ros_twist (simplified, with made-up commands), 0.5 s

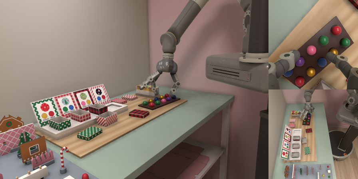R 522 152 76, -9 19 -98, 32 94 15, 59, tips 0 -42 176, 30 125 157, 0 40 178, -30 124 157. Base. Camera -497 637 371, 93 -29 -24, -31 -95 -5

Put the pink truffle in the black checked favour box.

twist: {linear: {x: 0.001, y: -0.001, z: -0.045}, angular: {x: 0.00, y: 0.00, z: 0.00}}
gripper: {position: 0.033}
thumb: {thumb_x: 0.000, thumb_y: 0.021, thumb_z: -0.002}
index: {index_x: 0.000, index_y: -0.002, index_z: 0.001}
middle: {middle_x: 0.000, middle_y: -0.025, middle_z: -0.002}
ring: {ring_x: 0.000, ring_y: 0.000, ring_z: 0.000}
cmd_vel: {linear: {x: 0.000, y: 0.000}, angular: {z: 0.000}}
